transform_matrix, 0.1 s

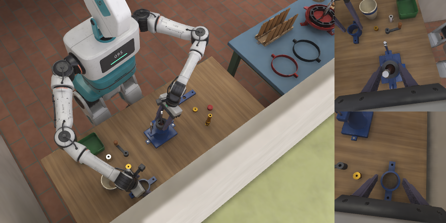R 596 -270 44, 5 34 -94, 99 -13 0, 90. L 441 4 123, -5 -34 -94, -99 13 1, 58. Base. Camera 942 -532 1546, -32 37 -87, 70 71 4
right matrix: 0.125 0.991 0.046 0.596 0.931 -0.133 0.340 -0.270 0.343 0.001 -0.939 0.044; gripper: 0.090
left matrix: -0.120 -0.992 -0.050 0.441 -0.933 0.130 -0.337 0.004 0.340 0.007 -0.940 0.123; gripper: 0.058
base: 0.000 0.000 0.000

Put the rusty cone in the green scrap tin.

right matrix: 0.125 0.991 0.046 0.588 0.931 -0.133 0.340 -0.256 0.343 0.000 -0.939 0.085; gripper: 0.087
left matrix: -0.121 -0.991 -0.052 0.443 -0.932 0.131 -0.337 0.004 0.341 0.008 -0.940 0.170; gripper: 0.048
